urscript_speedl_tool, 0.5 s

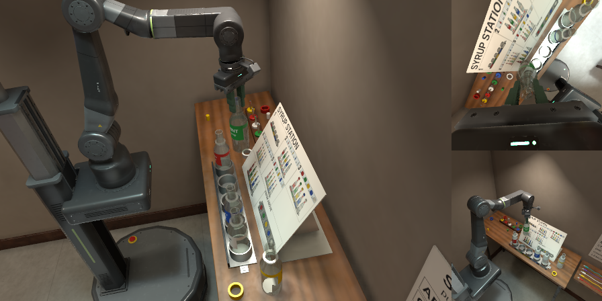R -28 547 842, 1 100 1, -71 1 -71, 27. Base. Camera 892, -7 65 76, 99 11 0

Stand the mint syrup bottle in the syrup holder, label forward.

speedl(in_tool([-0.056, 0.094, 0.146, 0.01, -0.01, 0.93]), a=5)
rq_move(255)
set_base([0.000, 0.000, 0.000])
